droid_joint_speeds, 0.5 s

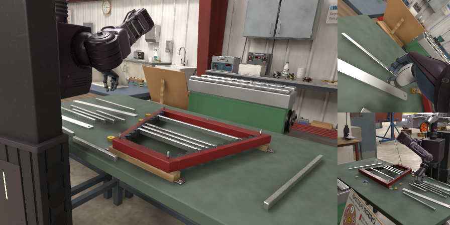R joints 114 -2 -118 110 73 -78 130, 442 79 114, 0 0 -100, 96 -29 0, 15, tips 12 25 104, 20 53 105, 5 53 105, -8 34 56, -18 33 50. Torso joints 652. Base. Camera -539 -609 335, 90 33 -27, 36 -93 7

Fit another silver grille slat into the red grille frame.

[-0.34, -0.03, 0.17, -0.66, -0.16, -0.04, -0.57, 0.73, 0.000, 0.000, 0.000, 0.000, 0.000, 0.000, 0.000, 0.000, 0.000, 0.000, 0.000, 0.000, 0.000, 0.000, 0.000, 0.001, 0.000, 0.000, 0.000]
